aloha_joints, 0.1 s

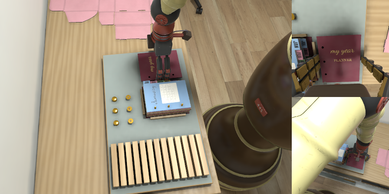R joints 33 32 35 94 1 19 -24, 463 -284 795, 0 0 -100, -18 -98 0, 129. Torso joints 279. Base. Camera 670 167 1555, -14 -40 -91, -95 30 1
[0.584, 0.553, 0.608, 1.648, 0.013, 0.330, -0.415, 0.97, 0.279, 0.000, 0.000, 0.000]

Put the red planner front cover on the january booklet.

[0.588, 0.553, 0.609, 1.648, 0.014, 0.328, -0.420, 0.97, 0.279, 0.000, 0.000, 0.000]
